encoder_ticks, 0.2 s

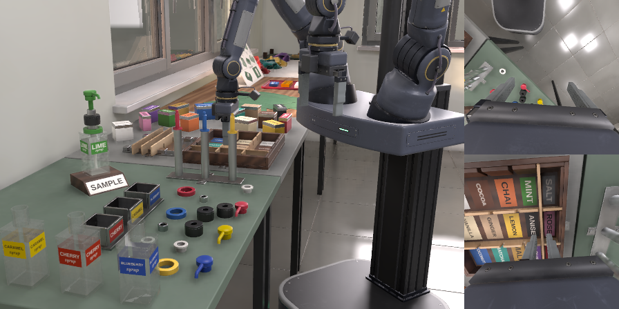R joints -16 45 -26 117 -5 19 44, 397 -215 68, 0 1 -100, 68 74 0, 19. L joints -4 16 -2 109 -23 58 15, 409 238 259, 0 0 -100, 0 100 0, 110. Torso joints 530. Base. Camera 1134 1141 495, -46 -84 -29, -87 49 0
1869,2564,1753,3384,1995,2266,2548,19,2000,2228,2024,3291,1785,2707,2219,110,530,0,0,2048

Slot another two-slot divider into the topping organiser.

1942,2491,1786,3339,1918,2359,2390,22,2000,2229,2024,3290,1785,2708,2220,110,530,0,0,2048
